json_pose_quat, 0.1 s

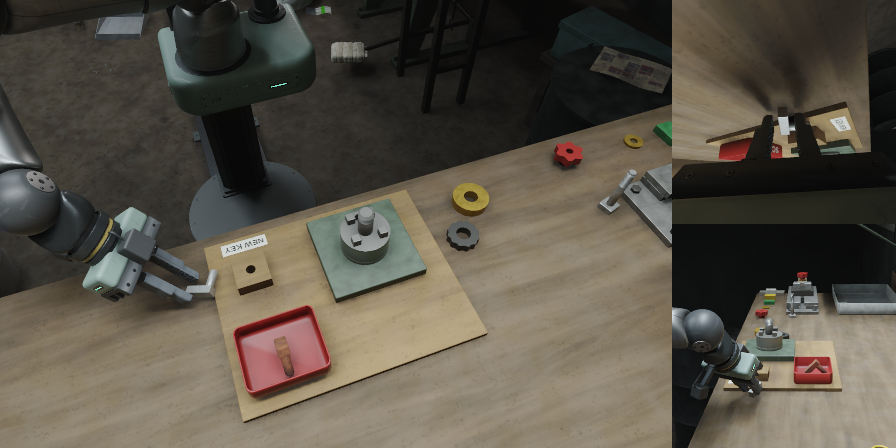R 614 -145 26, 29 58 -76, -89 45 0, 24. Camera 995 -40 622, -56 18 -81, 33 94 -2
{"arm": {"position": [0.614, -0.145, 0.026], "rotation": [0.296, -0.493, 0.798, 0.181], "gripper": 0.024}}

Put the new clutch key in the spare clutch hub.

{"arm": {"position": [0.614, -0.145, 0.017], "rotation": [0.296, -0.494, 0.797, 0.183]}}
